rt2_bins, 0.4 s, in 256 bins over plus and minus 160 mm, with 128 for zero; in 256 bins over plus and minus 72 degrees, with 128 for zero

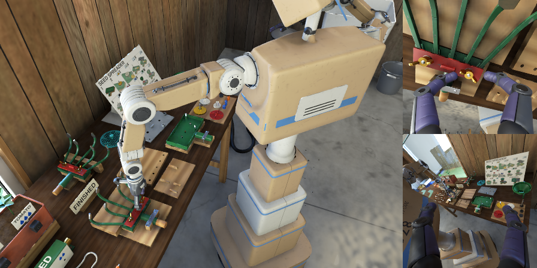R 339 -124 1351, 7 91 -40, 86 -26 -44, 126, tips 0 -74 146, 0 74 147. L 45 634 890, 0 0 -100, 91 -40 0, 48, tips 0 34 136, 0 -31 139. Base. Camera -689 665 1955, 66 -27 -71, -39 -92 -1

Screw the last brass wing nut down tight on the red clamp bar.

0 128 129 128 128 128 128 0 128 128 128 128 128 128 127 122 184 131 128 141 108 128 132 130 128 127 128 128 128 128
